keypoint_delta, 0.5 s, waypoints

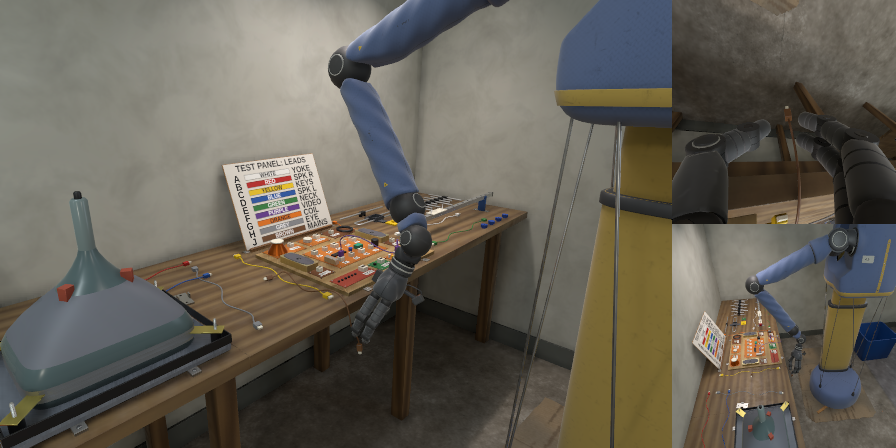R 80 571 951, -43 90 -2, -42 -22 -88, 35, tips 0 -29 176, 15 28 178, -15 28 178. Base. Camera 1232, 0 29 96, 100 0 0

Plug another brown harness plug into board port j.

R496507499498498495502500503t500502500i500498500m500498500 B500500500
